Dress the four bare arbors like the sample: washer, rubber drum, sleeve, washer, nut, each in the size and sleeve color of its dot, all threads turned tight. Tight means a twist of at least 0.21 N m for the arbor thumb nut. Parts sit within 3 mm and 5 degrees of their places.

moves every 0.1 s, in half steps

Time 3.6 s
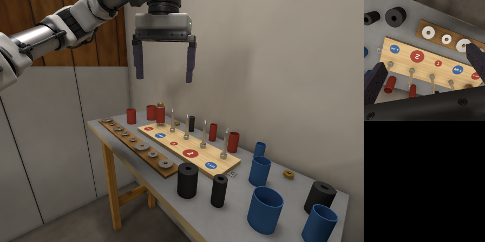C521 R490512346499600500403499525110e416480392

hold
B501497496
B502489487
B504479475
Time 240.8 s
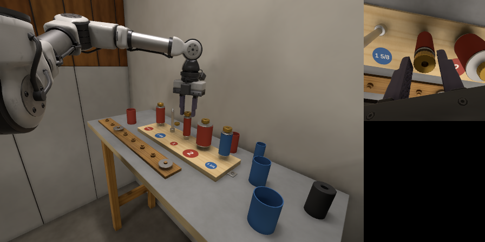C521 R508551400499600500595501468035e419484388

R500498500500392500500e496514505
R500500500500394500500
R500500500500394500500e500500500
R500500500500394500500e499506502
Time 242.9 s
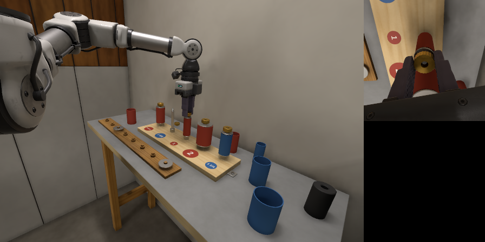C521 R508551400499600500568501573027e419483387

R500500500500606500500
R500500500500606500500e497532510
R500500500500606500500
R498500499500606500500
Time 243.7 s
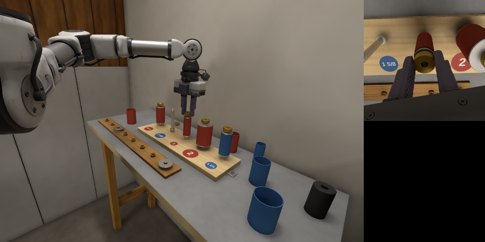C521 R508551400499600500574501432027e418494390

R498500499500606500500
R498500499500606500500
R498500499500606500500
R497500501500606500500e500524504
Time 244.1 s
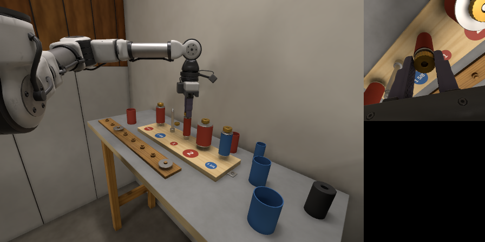C521 R509551400500600500505500400027e418498391

R497500501500606500500
R497500501500608500500
R497500501502608501500
R497500501502606501500
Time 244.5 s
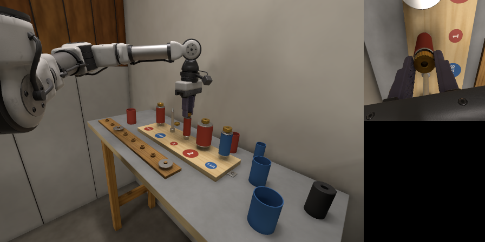C521 R509551399500600500432500426027e418502392

R497500501502606501500
R497500501500606500500
R497500501500606500500
R497500501502606501500
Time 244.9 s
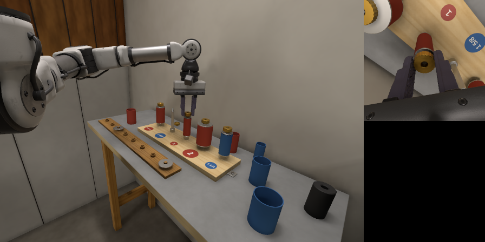C521 R508551399500600499400500495027e418505392

R499500502502606501500e499518502
R499500502500608500500
R499500502500608500500
R499500502500606500500
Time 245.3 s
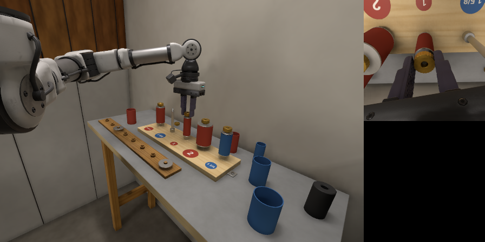C521 R508551399500600499426500567027e419508393

R499500502500606500500
R499500502500600500510
R499500502500564500508
hold
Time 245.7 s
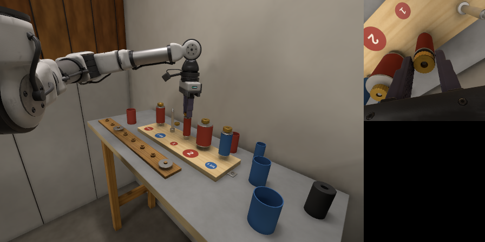C521 R508551400499600499475501597037e419509393

hold
R500500500500492500500
R500500500500456500500
R500500500500418500500
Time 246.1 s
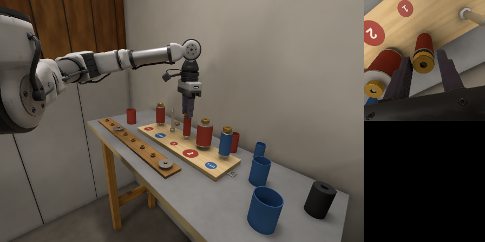C521 R508551400500600499455501589035e419509393

R501500498500398500500
R501500498500394500500e498494499
R500500500500392500500
R500500500500392500500
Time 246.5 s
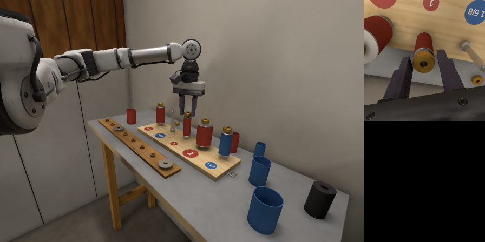C521 R508551400500600500405500531035e419507392

R500500500500394500500
R500500500500394500500
R500500500500394500500
R500500500500394500500e498494499
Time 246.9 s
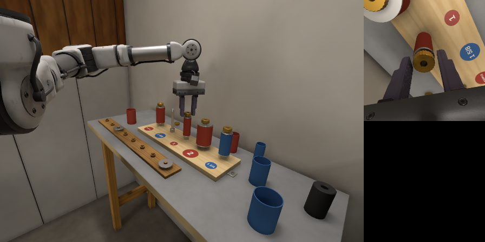C521 R508551400500600500411500455035e418504392

R500500500500392500500
R500500500500392500500
R500500500500394500500
R500500500500394500500
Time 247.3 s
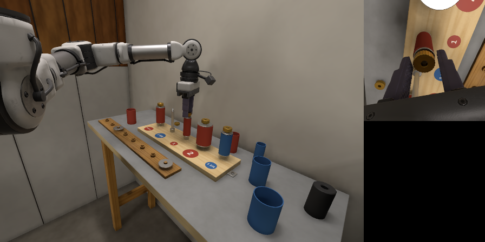C521 R508551400499600500459500409035e418501392

R500500500500394500500
R500500500501394498500
R500500500501392498500
R500500500500392500500
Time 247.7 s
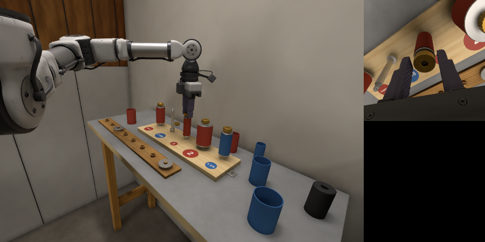C521 R508551400500600501545501411035e418497391

R500500500498394499500
R500500500500394500500e499488497
R500498500500394500500
R500500500500394500500
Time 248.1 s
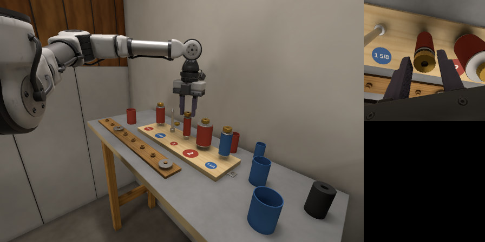C521 R508551400499600500591501459035e418494390

R500500500500394500500
R500500500500394500500
R500500500500392500500
R500500500500392500500
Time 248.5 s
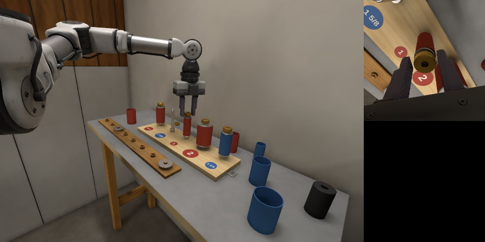C521 R508551400499600500593501536035e418489389

R500500500500394500500
R500500500500402500500
R500500500500438500500
R500500500500476500500
